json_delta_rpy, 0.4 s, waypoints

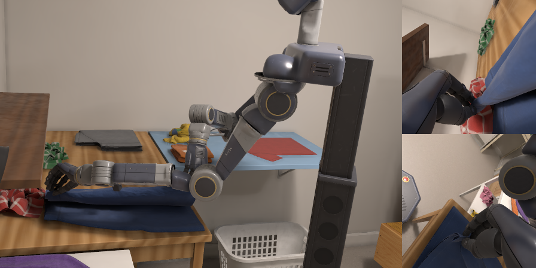R 321 107 935, 28 -7 -96, -50 84 -21, 0, tips 15 43 124, 20 58 124, 3 53 126, -13 50 122, -28 52 110. L 731 246 892, 65 13 -74, -60 69 -40, 0, tips 14 -39 125, 20 -56 127, 4 -53 127, -12 -47 122, -28 -49 110. Base. Camera -41 1412 1493, 25 -93 -27, -96 -28 9

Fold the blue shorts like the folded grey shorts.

{"right": {"position": {"x": -11.9, "y": 17.4, "z": -25.0}, "rotation": {"roll": -2.6, "pitch": -0.9, "yaw": -0.1}, "thumb": {"thumb_x": 4.8, "thumb_y": 31.9, "thumb_z": -17.6}, "index": {"index_x": -0.4, "index_y": -14.3, "index_z": -6.1}, "middle": {"middle_x": 1.7, "middle_y": -11.7, "middle_z": -5.9}, "ring": {"ring_x": 0.1, "ring_y": 0.2, "ring_z": -0.3}, "little": {"little_x": 0.2, "little_y": -0.1, "little_z": -0.5}}, "left": {"position": {"x": -5.5, "y": 9.7, "z": -11.7}, "rotation": {"roll": -3.8, "pitch": -1.4, "yaw": -0.4}, "thumb": {"thumb_x": 5.5, "thumb_y": -36.0, "thumb_z": -18.0}, "index": {"index_x": -1.1, "index_y": 23.3, "index_z": -10.4}, "middle": {"middle_x": 0.6, "middle_y": 12.6, "middle_z": -6.7}, "ring": {"ring_x": 0.0, "ring_y": -0.7, "ring_z": 0.0}, "little": {"little_x": 0.3, "little_y": -0.4, "little_z": 0.0}}, "base": {"forward": -0.1, "left": 0.1, "turn_left": 0.0}}
